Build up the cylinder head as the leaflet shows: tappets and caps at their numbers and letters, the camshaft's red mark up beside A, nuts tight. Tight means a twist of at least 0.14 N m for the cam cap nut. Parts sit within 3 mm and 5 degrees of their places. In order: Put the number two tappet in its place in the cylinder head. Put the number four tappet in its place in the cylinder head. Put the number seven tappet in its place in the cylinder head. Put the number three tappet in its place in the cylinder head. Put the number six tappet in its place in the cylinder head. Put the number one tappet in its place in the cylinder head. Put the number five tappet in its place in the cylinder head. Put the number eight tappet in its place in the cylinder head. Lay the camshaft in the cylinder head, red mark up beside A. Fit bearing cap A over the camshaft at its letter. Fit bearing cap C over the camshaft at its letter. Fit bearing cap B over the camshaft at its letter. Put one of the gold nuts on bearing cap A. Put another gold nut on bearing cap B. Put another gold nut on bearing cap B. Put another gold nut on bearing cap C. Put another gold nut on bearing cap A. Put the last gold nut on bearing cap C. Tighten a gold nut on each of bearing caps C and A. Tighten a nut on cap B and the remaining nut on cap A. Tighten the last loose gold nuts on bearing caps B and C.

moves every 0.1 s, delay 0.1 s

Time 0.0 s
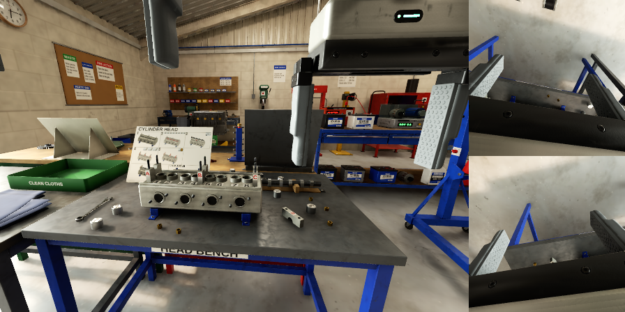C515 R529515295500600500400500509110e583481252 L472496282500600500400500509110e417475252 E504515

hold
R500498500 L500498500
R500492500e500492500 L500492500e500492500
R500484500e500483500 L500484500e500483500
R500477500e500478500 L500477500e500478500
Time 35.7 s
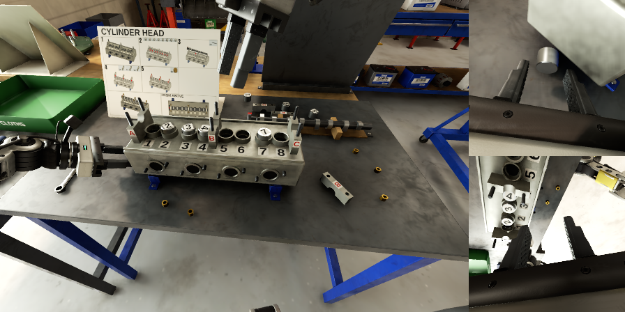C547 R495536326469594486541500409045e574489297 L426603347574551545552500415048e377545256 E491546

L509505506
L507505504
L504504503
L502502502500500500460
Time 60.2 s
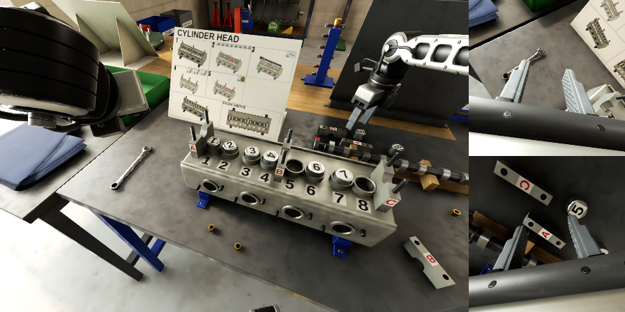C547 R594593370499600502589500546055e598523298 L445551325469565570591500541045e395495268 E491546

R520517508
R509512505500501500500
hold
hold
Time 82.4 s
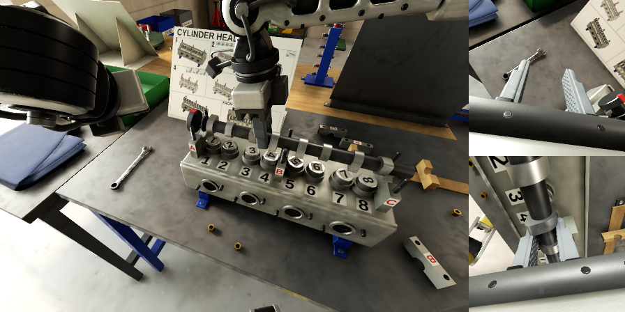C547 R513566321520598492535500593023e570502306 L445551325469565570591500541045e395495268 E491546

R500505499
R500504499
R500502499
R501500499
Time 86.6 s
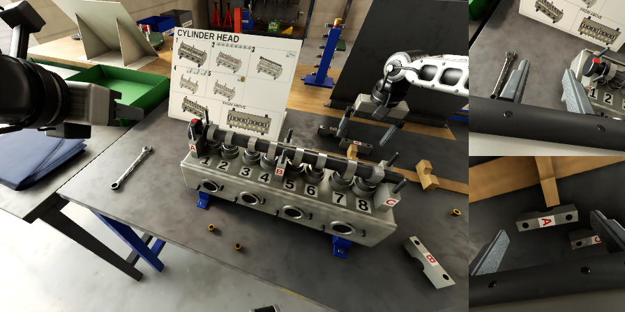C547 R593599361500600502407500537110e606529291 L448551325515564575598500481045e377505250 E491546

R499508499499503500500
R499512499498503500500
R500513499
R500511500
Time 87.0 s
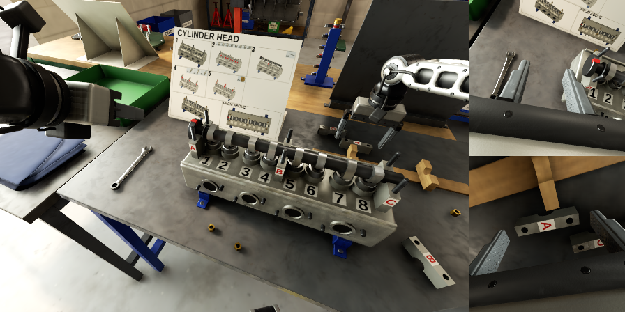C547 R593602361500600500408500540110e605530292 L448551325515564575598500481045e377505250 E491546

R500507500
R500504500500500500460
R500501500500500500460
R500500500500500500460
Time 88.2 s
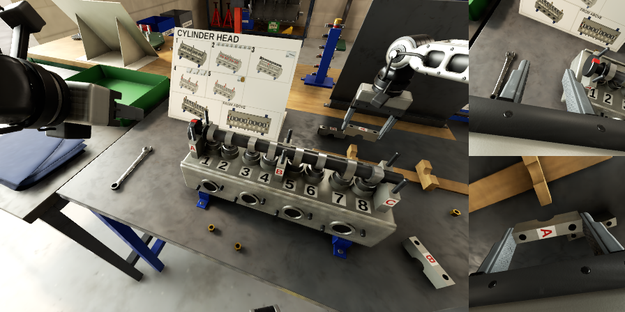C547 R589589360500600500412500548085e606525290 L448551325515564575598500481045e377505250 E491546

R458458490499518500500
R453464489500520500500
R449469488500522501500
R447473487499523501500e484483510
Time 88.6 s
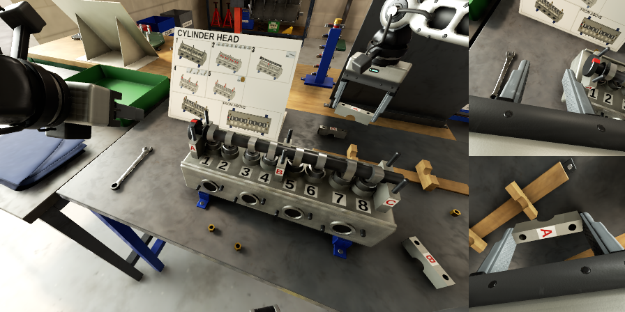C547 R573571356501600500427500569085e604518291 L448551325515564575598500481045e377505250 E491546

R446477487500523500500e480480512
R445480487500524500500
R444482487500524500500
R444484486500524501500
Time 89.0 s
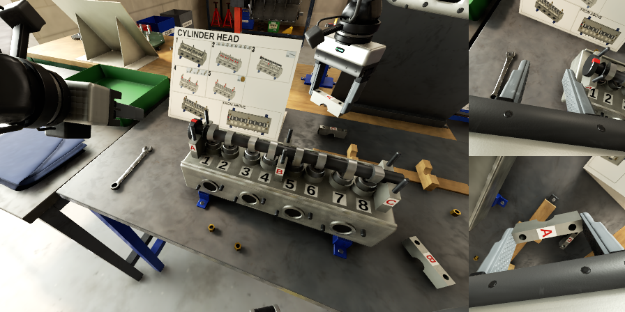C547 R547559350501600500459500591085e593509298 L448551325515564575598500481045e377505250 E491546

R443486486500524501500
R443487487500524501500
R442488487500523500500e461483512
R442488486500522500500e458483510
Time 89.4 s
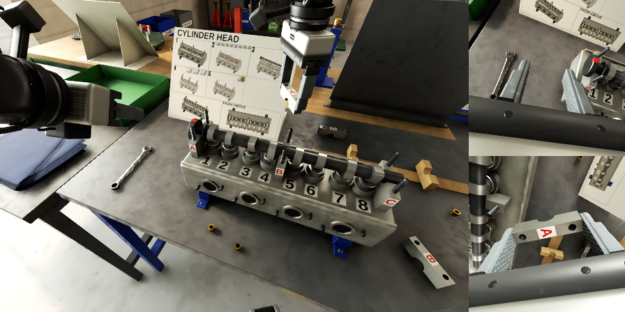C547 R522554344500600500492500600085e579503304 L448551325515564575598500481045e377505250 E491546

R442489486500520500500e456486508
R441492486500519501500e454489506
R441494486500517501500
R446498487500514500500
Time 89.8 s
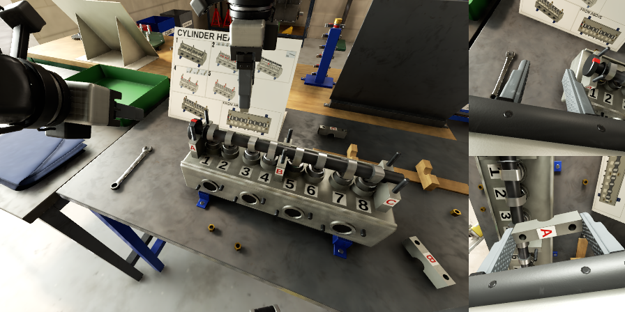C547 R500550339500600500518500598085e564499306 L448551325515564575598500481045e377505250 E491546

R453504489500510500500
R467510493500507500500
R482515496500504501500
R493513498
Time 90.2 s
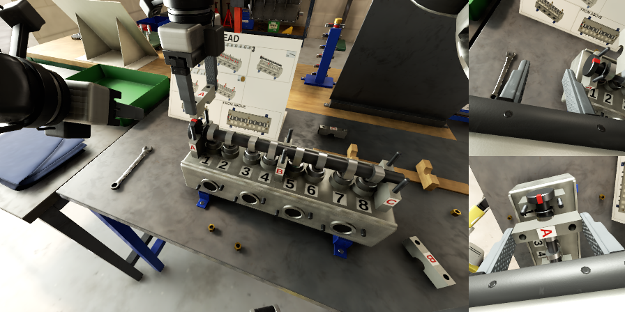C547 R480552334501600499535500594085e546499307 L448551325515564575598500481045e377505250 E491546

R499507500
hold
hold
hold
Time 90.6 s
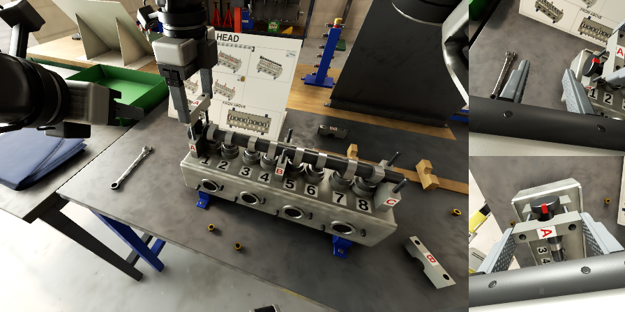C547 R479555334500600499535501594085e546500308 L448551325515564575598500481045e377505250 E491546

R501502499
R501505499
R501507500500501500500
R500508500
R500511500
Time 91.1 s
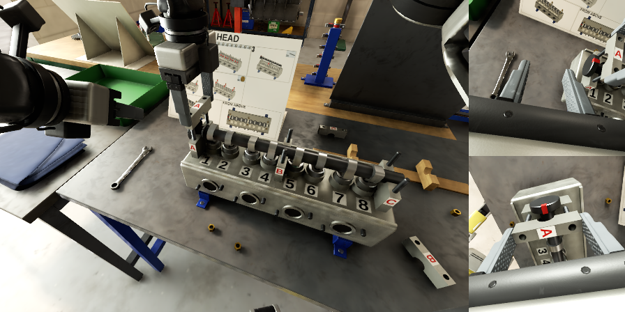C547 R479556334500600499536501593085e546500308 L448551325515564575598500481045e377505250 E491546

R500513500
R500514500
R500513500
R500511500
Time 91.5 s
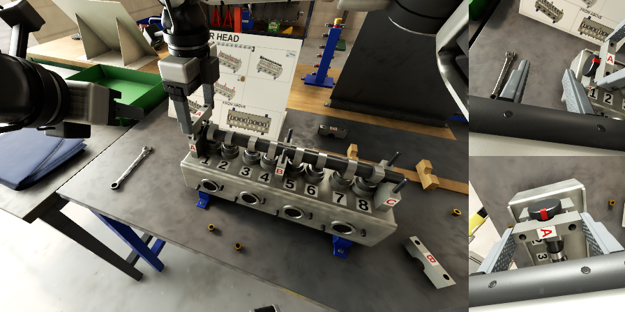C547 R479562334500600499536501593085e547503309 L448551325515564575598500481045e377505250 E491546

R500507500
R500503500
R500501500
hold
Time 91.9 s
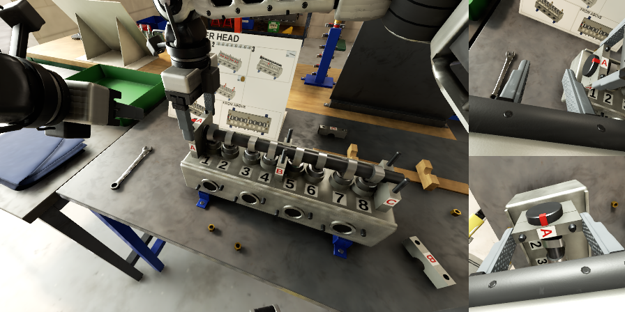C547 R479565334500600499536501593085e547504310 L448551325515564575598500481045e377505250 E491546

hold
R500500500500500500515
hold
hold
hold
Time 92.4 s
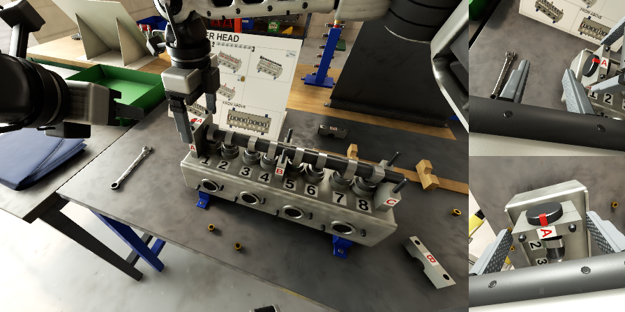C547 R479565334500600500536500593100e547504310 L448551325515564575598500481045e377505250 E491546

R500495500
R500485500
R504475502500502500500
R512472505500505500500
R524477511500508500500e517486495
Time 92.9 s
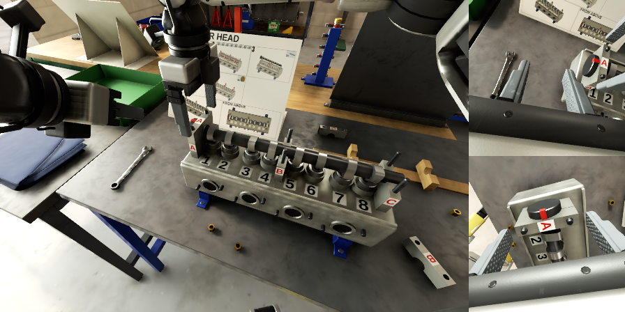C547 R480558335500600500538500593100e549501308 L448551325515564575598500481045e377505250 E491546

R537485516500511500500
R547496520500515499500
R553506523500518499500
R555513525500521499510
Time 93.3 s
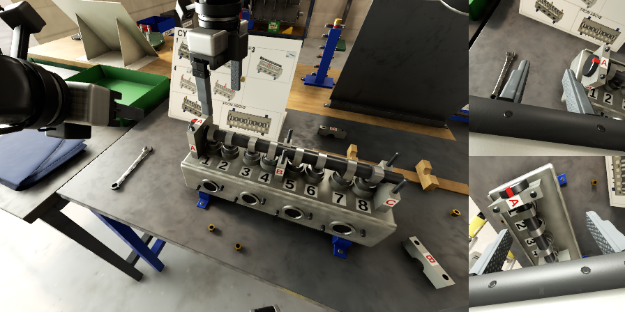C547 R494553341500600500551500586100e558498307 L448551325515564575598500481045e377505250 E491546

R555516524500523500500
R554519523500524500500
R552521523500525500500
R552522523500526499500
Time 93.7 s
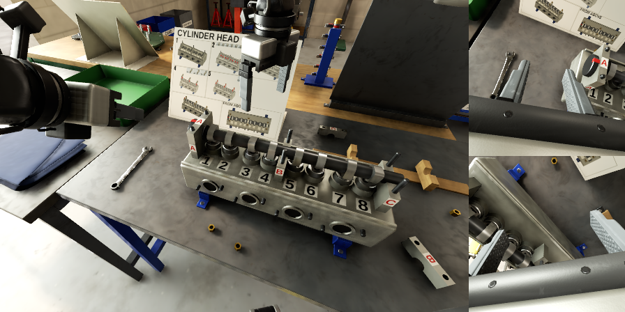C547 R520561352500600500579500561110e577504305 L448551325515564575598500481045e377505250 E491546

R552523523500526499500e521510495
R552524523500526500500e518510495
R551524523500525500500
R550525522500525499500
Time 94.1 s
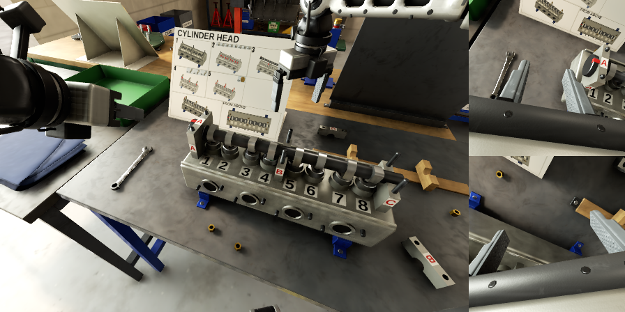C547 R540569360500600499595500531110e583507304 L448551325515564575598500481045e377505250 E491546

R550527522501524499500
R550528522501522500500
R550530522500520500500
R547531521500517499500
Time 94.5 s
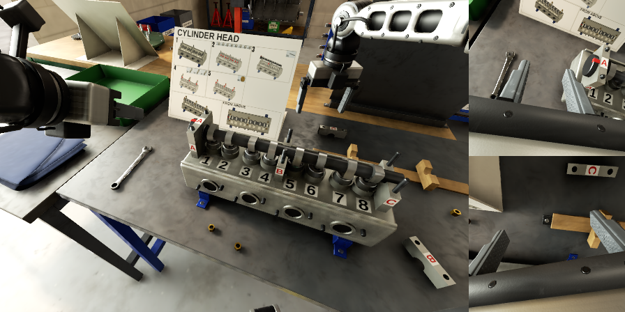C547 R564582371500600499600500492110e587517304 L448551325515564575598500481045e377505250 E491546

R541533519501514499500
R531531514501510500500
R518528508500506500500
R507519504
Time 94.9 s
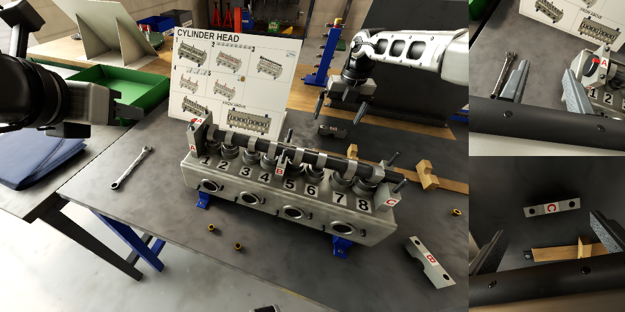C547 R580595378500600499596500473110e583528308 L448551325515564575598500481045e377505250 E491546

R501509502501501499500
hold
hold
hold
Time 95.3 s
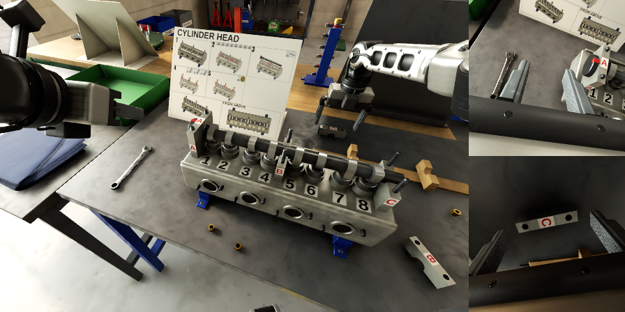C547 R581599378501600500596499472110e583529308 L448551325515564575598500481045e377505250 E491546

R500505501500500501500
R500511501
R500514501
R499512501
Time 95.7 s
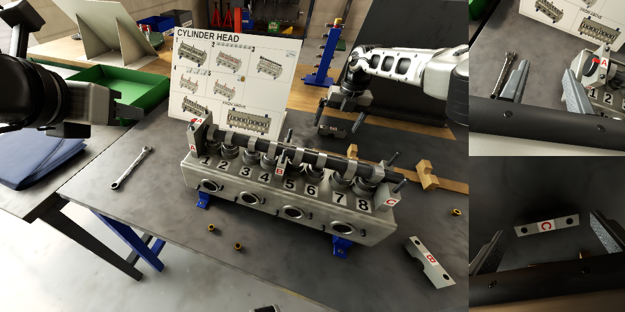C547 R581602378500600500596500472110e582530308 L448551325515564575598500481045e377505250 E491546

R499508500
R500504500
R500502500
hold
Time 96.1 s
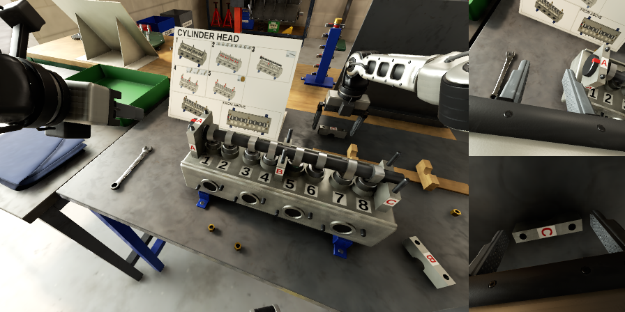C547 R581605379500600500596500472110e581533309 L448551325515564575598500481045e377505250 E491546

hold
R500500500500500500460
R500500500500500500460
R500500500500500500460
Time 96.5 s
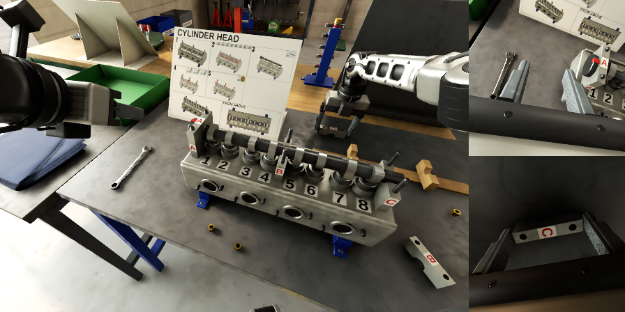C547 R581605379500600500596500472085e581533309 L448551325515564575598500481045e377505250 E491546

R500500500500500500490
R500498500500500500490
R500491500500500500490
R500481499
R498468496
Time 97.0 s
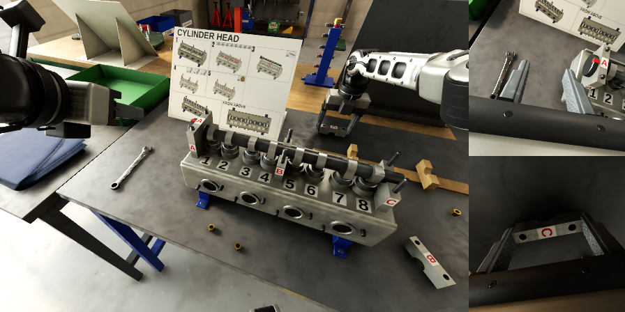C547 R580603379500600500596500472085e581532308 L448551325515564575598500481045e377505250 E491546

R496458492
R494450489e516466487
R493446487
R492445486
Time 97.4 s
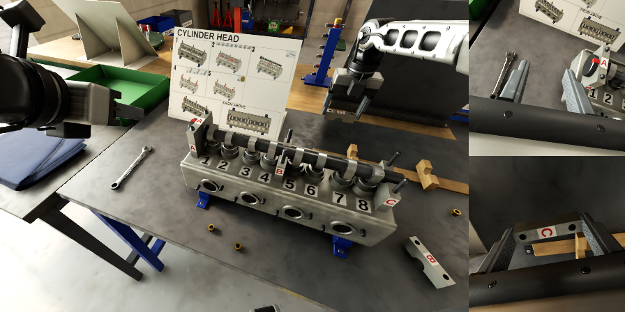C547 R578581374500600500596500472085e589518303 L448551325515564575598500481045e377505250 E491546

R492446485
R493449486
R493454488
R494465491
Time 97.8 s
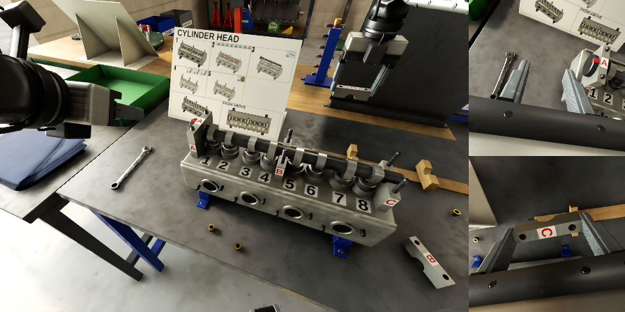C547 R575560369500600500596500472085e592508299 L448551325515564575598500481045e377505250 E491546

R496476494
R498488497
hold
hold
